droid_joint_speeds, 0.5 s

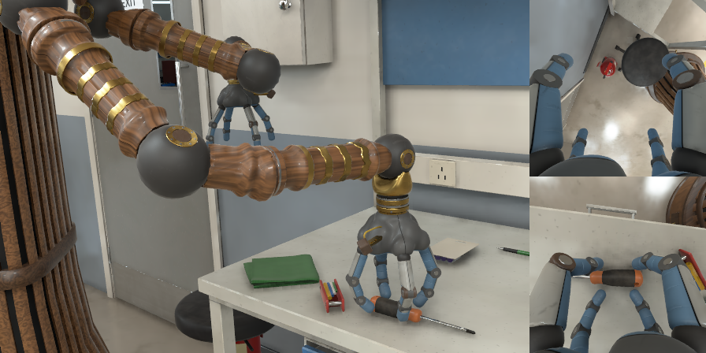R joints 49 54 -88 81 54 -86 -64, 717 -297 32, 0 0 -100, -11 99 0, 76, tips 0 -48 179, 48 0 178, 0 48 178, -48 0 178. L joints -22 69 95 128 -70 -99 13, 415 525 228, 0 0 -100, 47 -88 0, 195, tips 0 110 179, 110 0 179, 0 -110 179, -110 0 179. Torso joints 449. Camera 490 -1359 531, 0 98 -22, 100 -1 -6

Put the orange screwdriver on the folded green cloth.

[-0.01, -0.01, 0.00, -0.02, -0.01, 0.02, -0.01, 0.65, 0.000, 0.009, 0.000, -0.008, 0.000, -0.001, 0.000, -0.008, -0.001, 0.008, 0.000, -0.001, 0.00, 0.00, 0.00, 0.00, 0.00, 0.00, 0.00, 0.00, 0.000, 0.000, 0.000, 0.000, 0.000, 0.000, 0.000, 0.000, 0.000, 0.000, 0.000, 0.000, 0.000]
